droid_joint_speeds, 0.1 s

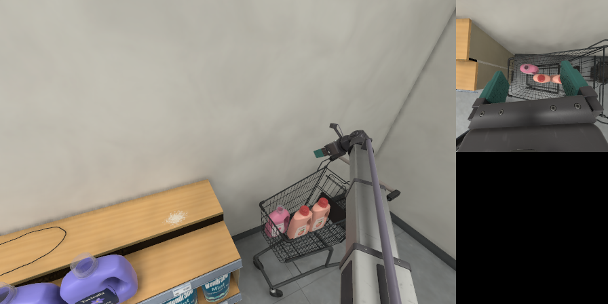R joints 15 213 213 41 -70 112, 939 -119 1243, 49 51 -71, 72 -69 0, 94. Torso joints 903. Base. Camera 42 188 1802, 80 17 -57, 21 -98 0

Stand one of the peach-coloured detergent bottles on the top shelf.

[0.01, 0.013, 0.012, 0.00, -0.01, 0.00, 0.00, 0.000, 0.000, 0.000, 0.00]
